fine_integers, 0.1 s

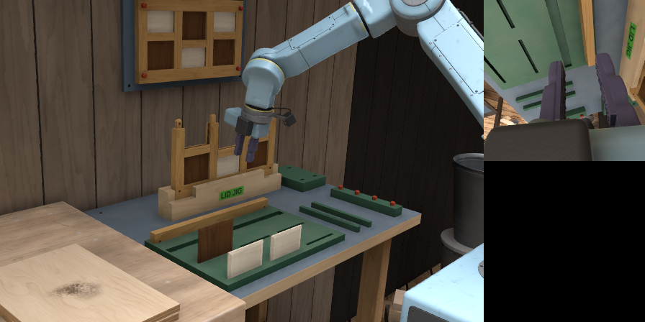R 640 111 175, 20 0 -98, 98 1 20, 27. Base. Camera -202 987 511, 67 -68 -28, -70 -71 5
64021,11120,17478,21065,21215,2107,2683,0,0,0

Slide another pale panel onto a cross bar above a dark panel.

59406,11970,14781,21240,21380,1877,2565,-1,-10,-1
